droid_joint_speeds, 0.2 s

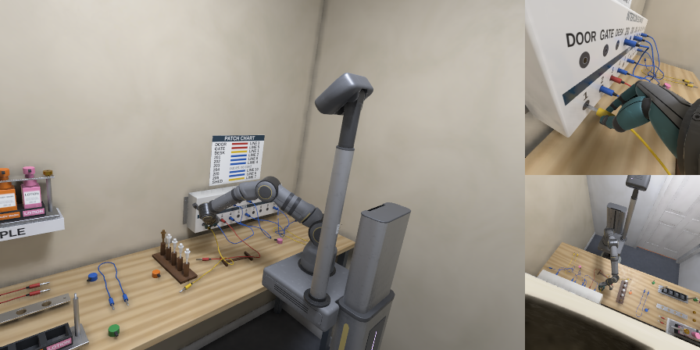R joints -29 56 -2 71 123 -58 -18, 624 136 106, 56 2 -83, 4 -100 0, 3, tips 14 28 104, 13 50 106, 6 38 53. Torso joints 578. Base. Camera -511 926 777, 69 -68 -26, -68 -73 11

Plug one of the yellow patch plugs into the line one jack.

[0.03, 0.07, 0.02, -0.13, 0.02, -0.03, -0.07, 1.00, 0.000, 0.000, 0.000, 0.000, 0.000, 0.000, 0.000, 0.000, 0.000, 0.000, 0.000, 0.000, 0.00]
